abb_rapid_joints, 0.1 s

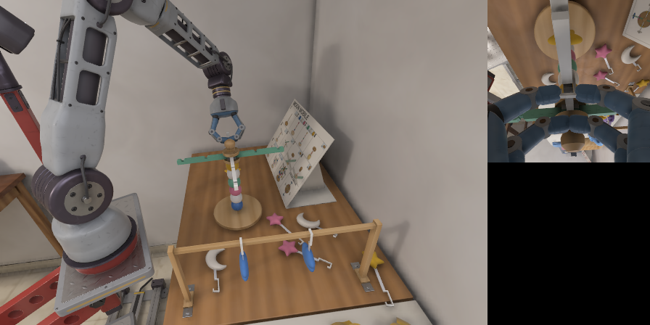R joints -25 23 108 -23 72 60, 714 99 1011, -15 -48 -86, 93 -38 4, 12, tips 19 -14 130, 18 14 131, -18 6 130, -18 -6 130. Torso joints 387. Base. Camera 457 -575 1382, 35 77 -53, 89 -45 -8
MoveAbsJ [-25.5,22.7,108.0,-22.7,72.4,59.6], vmax, fine, tool0;
g_MoveTo 11.9;
Set_thumb [18.5,-14.2,130.1];
Set_index [18.4,13.7,130.8];
Set_middle [-18.4,5.9,130.2];
Set_ring [-18.4,-5.6,129.9];
Set_torso [387.2];
Set_base [0.0,0.0,0.0];

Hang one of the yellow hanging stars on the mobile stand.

MoveAbsJ [-25.5,23.4,108.5,-22.8,71.4,60.0], vmax, fine, tool0;
g_MoveTo 0.0;
Set_thumb [18.5,-7.4,126.3];
Set_index [18.4,3.3,125.3];
Set_middle [-18.4,-2.6,125.4];
Set_ring [-18.4,2.8,125.2];
Set_base [-0.1,-0.1,0.0];
